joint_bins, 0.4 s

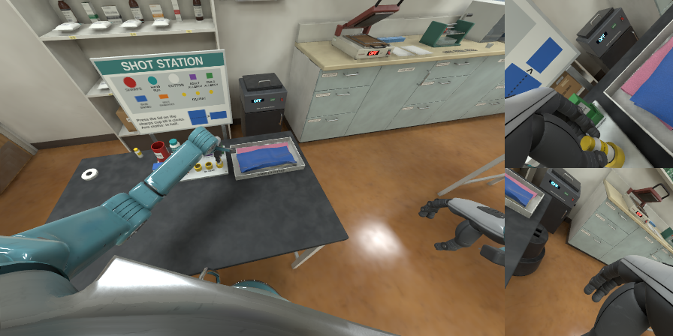R joints 12 111 -35 139 39 -37 75, 357 -377 203, 0 0 -100, 100 -1 0, 62, tips 15 8 124, 21 86 125, 4 85 125. L joints 34 24 -29 88 7 -75 46, 574 269 70, 2 1 -100, -94 -33 -2, 15, tips 15 -31 124, 21 -61 125, 3 -60 125. Torso joints 359. Base. Camera 125 17 609, 61 14 -78, 22 -98 0

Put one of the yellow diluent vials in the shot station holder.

128 127 128 128 128 128 128 167 128 128 128 128 128 128 128 128 128 129 130 124 125 129 131 132 0 128 128 128 128 128 128 128 128 128 128 128 128 128
